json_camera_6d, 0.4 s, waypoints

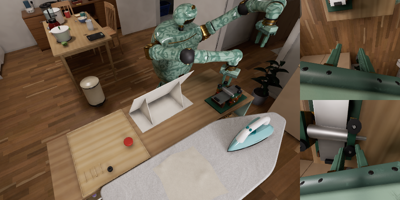R 525 -122 1158, 7 69 72, -79 -40 46, 26. L 693 -359 1056, 5 69 72, -20 -70 69, 42. Base. Camera 889, -6 -69 -72
{"right": {"position": [0.525, -0.122, 1.158], "rotation": [-0.610, 0.598, -0.520, -0.790, -0.404, 0.461], "gripper": 0.026}, "left": {"position": [0.693, -0.359, 1.056], "rotation": [-0.978, 0.182, -0.101, -0.201, -0.698, 0.688], "gripper": 0.042}, "base": [0.000, 0.000, 0.000]}

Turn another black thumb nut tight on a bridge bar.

{"right": {"position": [0.526, -0.123, 1.159], "rotation": [-0.869, 0.394, -0.301, -0.491, -0.605, 0.627], "gripper": 0.000}, "left": {"position": [0.694, -0.359, 1.056], "rotation": [-0.978, 0.182, -0.102, -0.201, -0.697, 0.688], "gripper": 0.042}, "base": [0.001, 0.000, 0.000]}
